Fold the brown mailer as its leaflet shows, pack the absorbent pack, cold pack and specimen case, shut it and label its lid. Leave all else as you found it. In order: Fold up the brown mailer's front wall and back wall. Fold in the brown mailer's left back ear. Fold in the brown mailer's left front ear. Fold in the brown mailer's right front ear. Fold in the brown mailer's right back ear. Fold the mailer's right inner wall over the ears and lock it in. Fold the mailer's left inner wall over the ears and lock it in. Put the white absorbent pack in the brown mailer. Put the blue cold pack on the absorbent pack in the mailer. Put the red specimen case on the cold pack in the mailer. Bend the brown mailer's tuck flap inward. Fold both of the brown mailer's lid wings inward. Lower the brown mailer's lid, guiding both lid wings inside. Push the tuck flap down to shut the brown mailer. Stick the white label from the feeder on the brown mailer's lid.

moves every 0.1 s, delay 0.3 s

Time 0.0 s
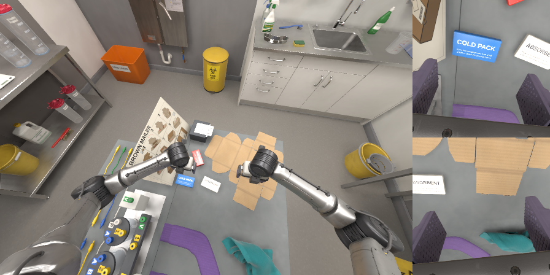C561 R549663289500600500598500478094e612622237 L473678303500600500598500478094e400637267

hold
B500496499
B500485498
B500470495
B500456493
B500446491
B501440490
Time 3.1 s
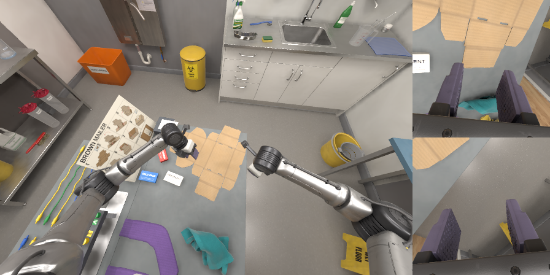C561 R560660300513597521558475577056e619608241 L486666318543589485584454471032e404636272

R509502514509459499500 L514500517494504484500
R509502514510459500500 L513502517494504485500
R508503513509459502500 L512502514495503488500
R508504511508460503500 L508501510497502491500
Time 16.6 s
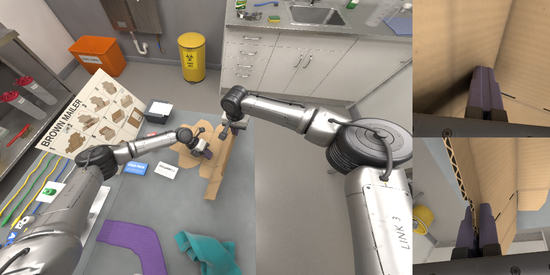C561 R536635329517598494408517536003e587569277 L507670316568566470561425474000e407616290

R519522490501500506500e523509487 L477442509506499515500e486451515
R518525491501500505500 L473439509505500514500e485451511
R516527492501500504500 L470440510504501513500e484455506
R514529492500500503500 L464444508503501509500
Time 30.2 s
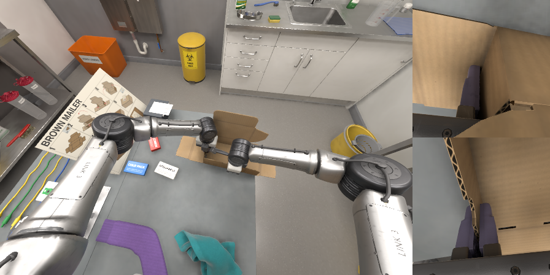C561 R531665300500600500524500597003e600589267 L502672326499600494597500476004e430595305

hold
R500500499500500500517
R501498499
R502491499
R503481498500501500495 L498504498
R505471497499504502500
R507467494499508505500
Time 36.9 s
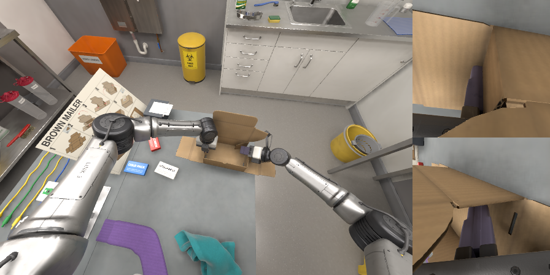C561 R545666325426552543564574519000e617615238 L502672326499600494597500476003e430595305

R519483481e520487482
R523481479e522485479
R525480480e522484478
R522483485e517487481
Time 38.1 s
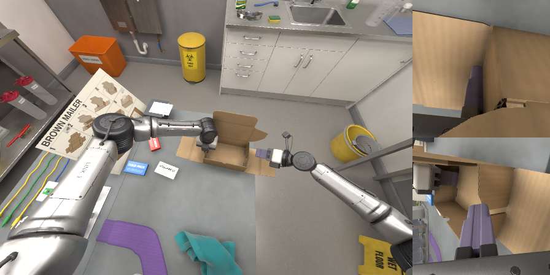C561 R559653314427552543564574519000e630605225 L502672326499600494597500476003e430595305

R544478484484501498540 L500495498497500491500
R548476483482501498540e515470485 L499493500497500490500e484498499
R548476484482501499540 L500492501497500490500
R547480484483501500534 L500491502498500489500
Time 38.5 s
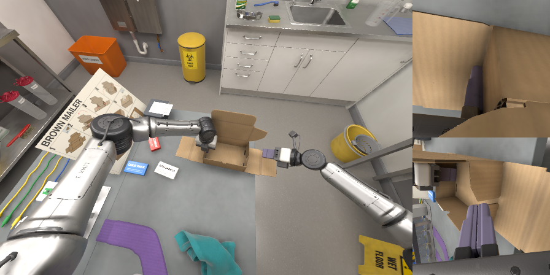C561 R570648310427558537565576509008e635597220 L502671326504600492597494476003e426596304

R543487485485501502500 L499491500497499487500
R523507491491500507500 L499491500496500486500
R500524499498500510500 L499492500496500487500
R478528505501500509500 L499495500498500491500
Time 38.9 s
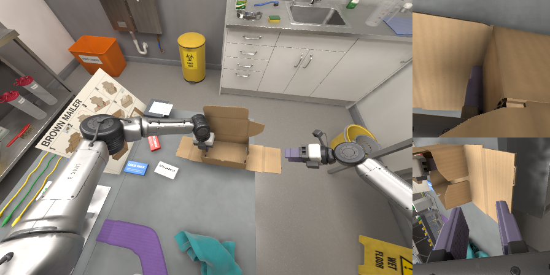C561 R590638303428566522565575489044e639589214 L501668326520597488595478476003e419596303

R468519508501500506500e492513512
R468501508501500503500
R472484508501500502500 L501500501500500501500
R473476507501500502500 L501502500501500504500
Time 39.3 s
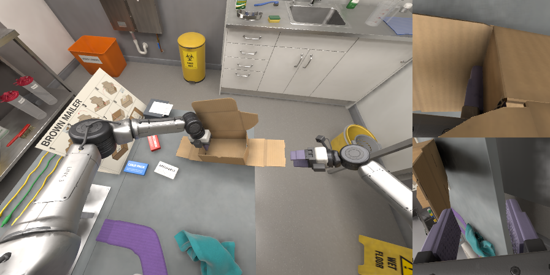C561 R588646303421558520556582486056e637596217 L501665326534593484590463478003e414598301

R470478507501500502500 L501503500502500507500
R466493508 L502507499502501511500
R464511509500500501500 L503510499503501515500
R467523508500500499500 L502512499504501516500
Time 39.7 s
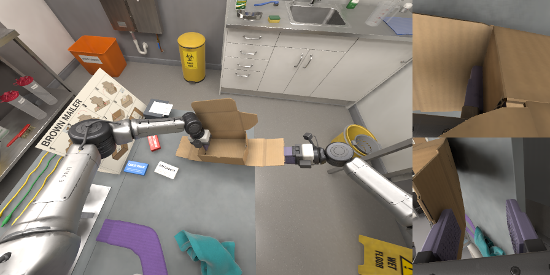C561 R577640306419555520553584486055e636594221 L501666326531594485592467478003e416597302

R470528507499500496500e487510520 L502510499504500514500
R471527507498500493500e487504523 L502508499503500511500
R472523507498500490500e487499525 L501506500502500508500
R473518506497500488500e487493527 L500505500501501505500
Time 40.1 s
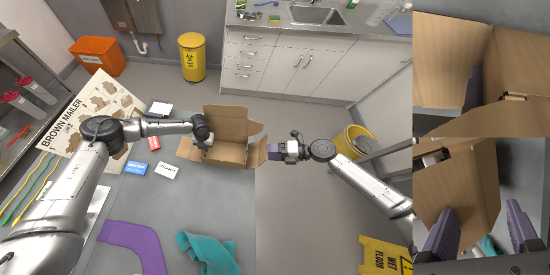C561 R562645309419555520553584487056e631599228 L501670326510599490596488476003e426596304

R476513505496500486490e487488528 L500505499499500503500
R483510504496500483500
R489508503496500481500 L500506499499500501500
R494507502496500481500
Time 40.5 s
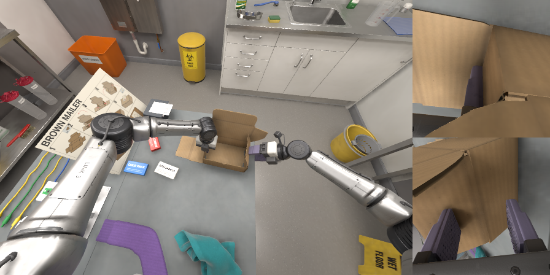C561 R551654312428567518565574483056e625597240 L502671326499600494597499476003e430595305

R498508500495500481500
R501509499495500480492
R502508499495500480500
R501508499495500481500
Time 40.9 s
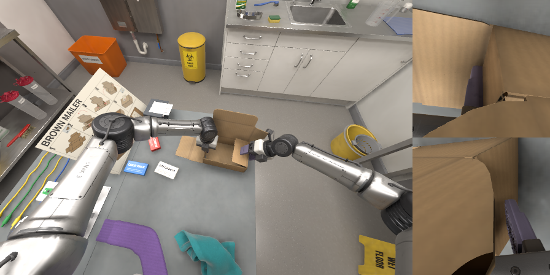C561 R546657313447584513581554480046e620590250 L502671326499600494597500476003e431595305

R501509499495500481500e480486522
R501510499495500481500
R501511499495500481500
R502512499495500481500
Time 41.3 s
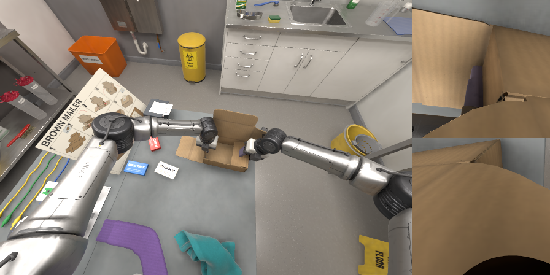C561 R547660313473596507593528476041e613584259 L502671326499600494597500476003e430595305

R503513498495500481472
R505511498496500484500
R506508498497500488500
R507505498497500492500
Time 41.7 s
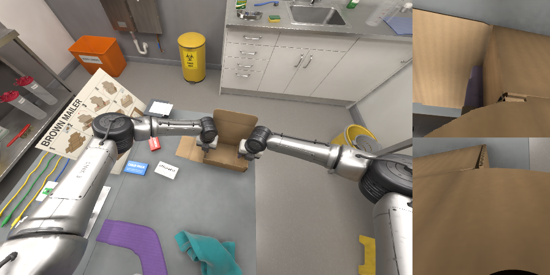C561 R547664313500600500597500475041e603582267 L502671326499600494597500476003e431595305

R507503498498500494500
R507502497498500495500
R508503497499500495500
hold
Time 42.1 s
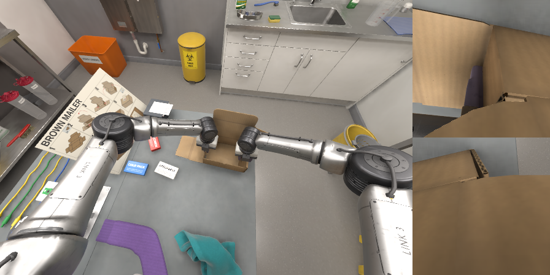C561 R549667313515599496596484476033e598582270 L502671326499600494597500476003e431595305

hold
hold
R501507498
R501510498499500499508
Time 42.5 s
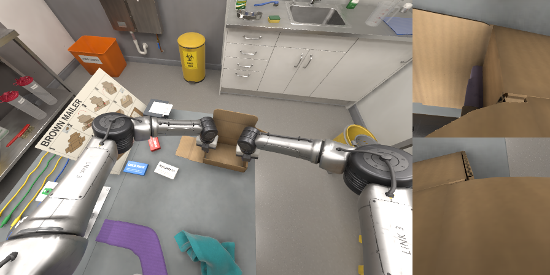C561 R551667313518598496595481476017e598582270 L502671326499600494597500476003e431595305

R500514498
R500518498499500498508
R500519497
R500516497499500499508e494506502
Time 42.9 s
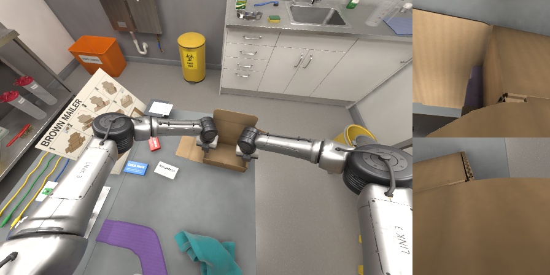C561 R551667313518598496595481476018e598582270 L502671326499600494597500476003e430595305

R500515497
R500515497
R500515497
hold
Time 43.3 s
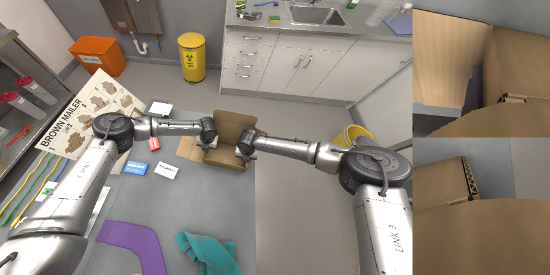C561 R551671313519598495595480476020e596584270 L502671326499600494597500476003e430595305

hold
hold
R500510497499500499490
R500506497499500500500
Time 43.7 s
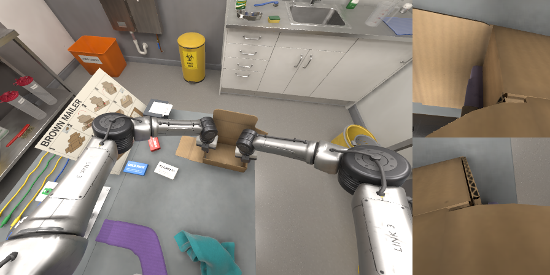C561 R551671313519598495595480476019e596584271 L502671326499600494597500477003e430595305

R499501497500500503500
R498498497501500506500
R497498498502500510500
R498500498503500512491
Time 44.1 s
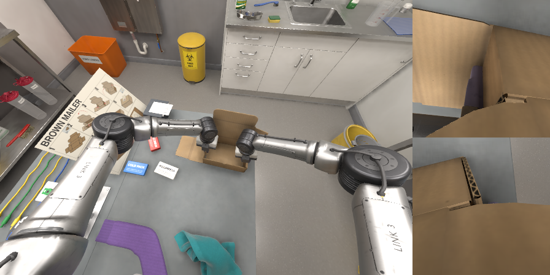C561 R551671313518598495595481476020e597584270 L502671326499600494597500476003e431595305

R498501498502500510493
R499501499501500507494
R500501499501499503495
R500501499500499501495
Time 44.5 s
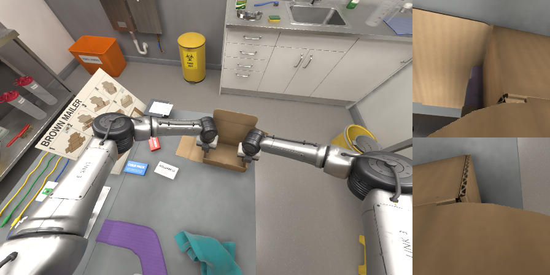C561 R550670313503600499597497475010e603585266 L502671326499600494597500476003e431595305

R500501499500499500495
hold
L500500499500500500500
hold
R500501499500500500500
hold
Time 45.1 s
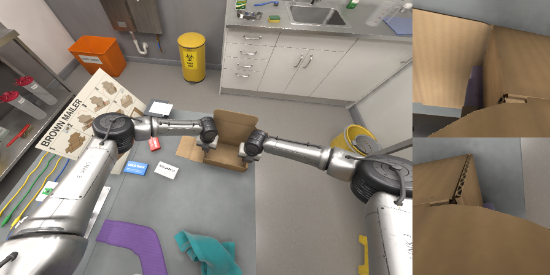C561 R550670313500600500597500475009e604586265 L502671326499600494597500476003e431595305

L500500500500500500522
hold
hold
hold
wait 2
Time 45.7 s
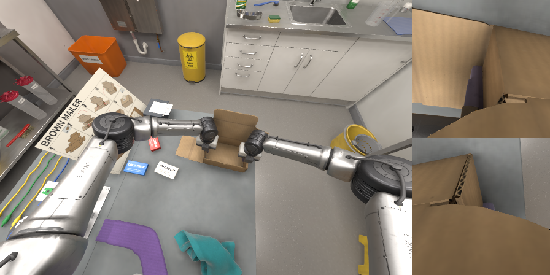C561 R550670313500600500597500475009e604586265 L502671326498600494597500476003e431595305

hold
hold
hold
L499493499
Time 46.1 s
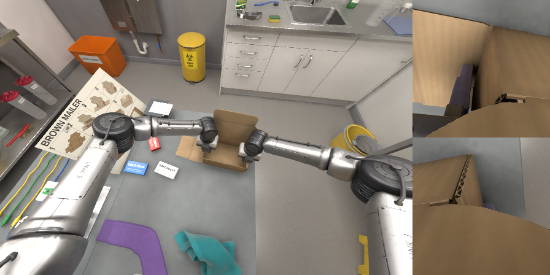C561 R550670313500600500597500475009e604586265 L502671326499600494597500476025e431595305

L497483499502500500500
R499501500 L496467499504500499500
L495454500504500498500
R499501500500500501500 L486454502501500491500e466475500
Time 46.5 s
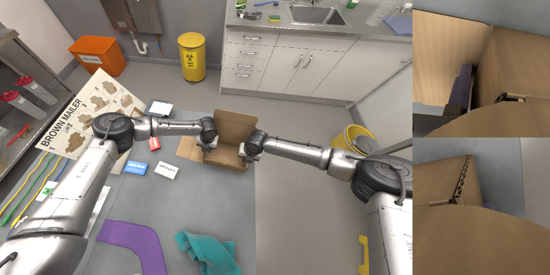C561 R550670313500600500597500475009e604585265 L502669326499600494597500476025e429593305

R500501500501500503500 L474462505498500483500
R499500499501500504500 L464471506495499477500
R499500499501500505500 L463475506494500476531
R500500500501500506500 L461481508494500477500
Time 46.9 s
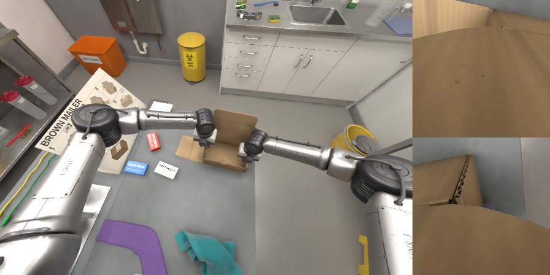C561 R550670313499600500597501475009e605586265 L497651326508600498597492476025e414584305

R502500500502500507500 L459487510494500478500
R501500500502500508500 L456493511495500480500
R501499499502500508500 L453496511495500481500
R501499500502500509500 L453500511495500481500
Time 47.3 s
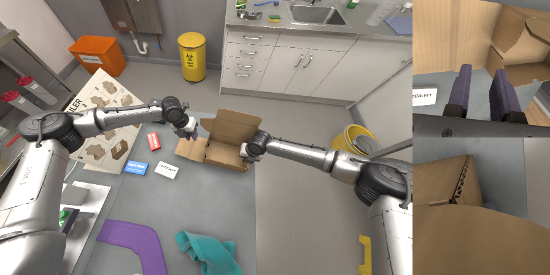C561 R550670312492600502597509476009e608587262 L481641330540591490588458478025e389586294

R501499501502500510500 L457504511495500481500e476511476
R502499500503500512500 L472518507496500482500e489516485
R502498499504500514500 L490532502496500484500
R502499499503500511500 L512534496497500488500
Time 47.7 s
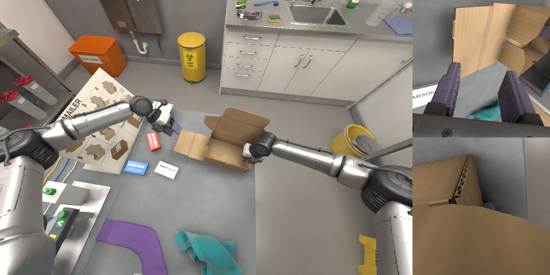C561 R550670312479598505595521476009e613589258 L462640335564575484573434482055e376590283

L528524493498500492500
L533508493500500496500
L531495494500500498500
R500500500500500499500 L528482493500500498500
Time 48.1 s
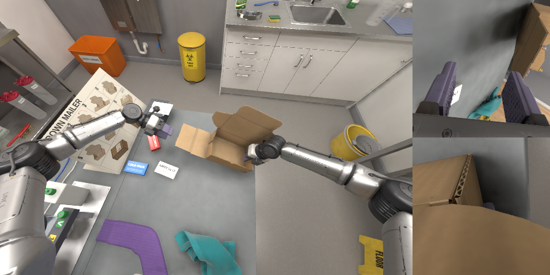C561 R551669312464593509590537477009e617592253 L460651335578559480557419486056e378600282

R500500500499500496500 L527474493499500498500e505492508
R499500500497500491500 L529479493499500498500e507492509
R498501501496500486500 L533491493
R498502501496500483500 L536506491500500500500
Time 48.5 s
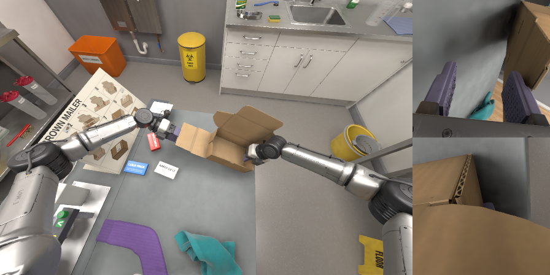C561 R551670312465593509590536477009e616591253 L473648332581556480554417487056e382600284

R498502500496500482500e478488522 L536517490501500502500
R498501500496500485500 L533521491502500506500
R498501500497500489500 L531519493502500510500
R499501500498500494500 L529515493503500513500
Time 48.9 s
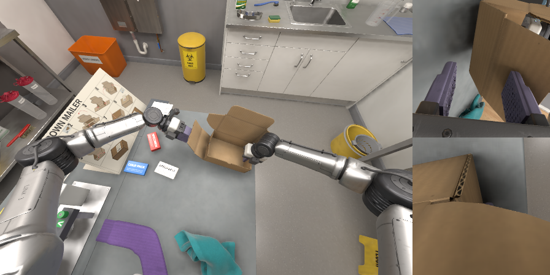C561 R550670312484599504596516476009e609587261 L487646328581555479553416487056e389602288

R499501500499500497500 L525512494504500514490
L518509495504500516500e524479519
L512508497504500518500e525476519
L506508498505500519500e525477517
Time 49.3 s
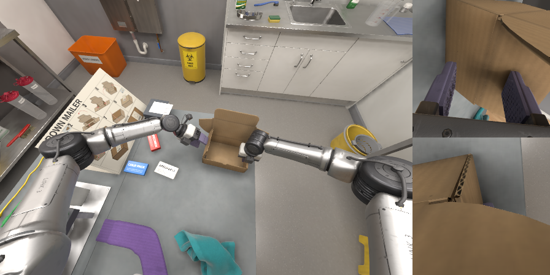C561 R550670313499600500597501475009e605586265 L500653325572567482565426484055e399600295

L501509499505500520490
L499509500504500520500
L499508500504500519500
L499508500504500519500
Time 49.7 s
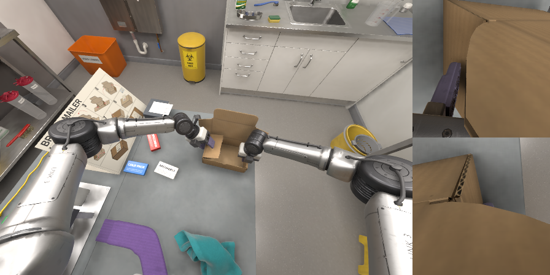C561 R550670313500600500597500475009e604586265 L504657324553584487581446480043e409590302

L499509500505500519500
L499510499505500519500
L499511499504500519500e532491506
L498512499504500520500e535492505
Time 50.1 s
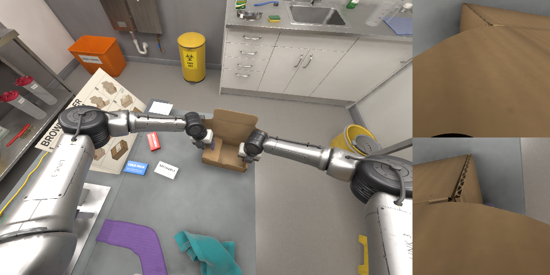C561 R550670313500600500597500475009e604586265 L504660324528596493593471477042e420585306

L497513500504500520471e535496503
L496512500503500516500e527500501
L494509501502500512500e518501500
L493506501502500509500e512499500
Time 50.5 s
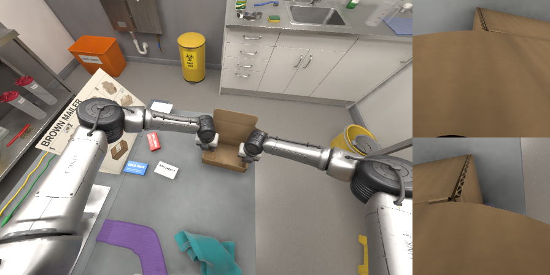C561 R549670313500600500597500475009e604586265 L504664324500600500597500476042e434582308

L494503501502500507500
L493502501501500505500
L492503501501500505500
L494504501
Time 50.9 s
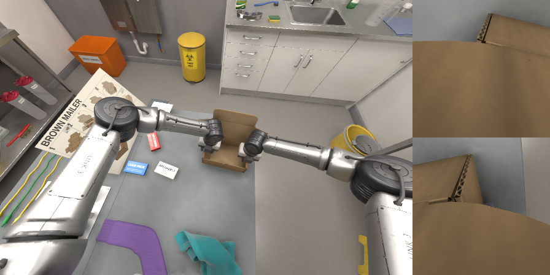C561 R549670313500600500597500475009e604586265 L502667324485599504596516476033e439581308

L498505499
L499504499500499503500
L499504499500499503495
hold
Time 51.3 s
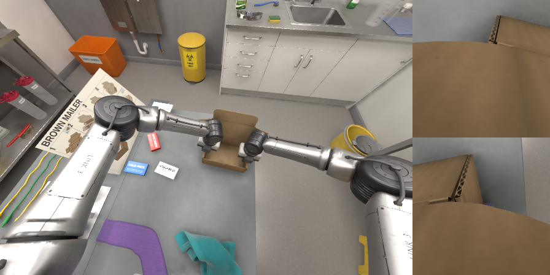C561 R549670313500600500597500475009e604586265 L500667325482598505595519476017e439581308

hold
hold
hold
hold
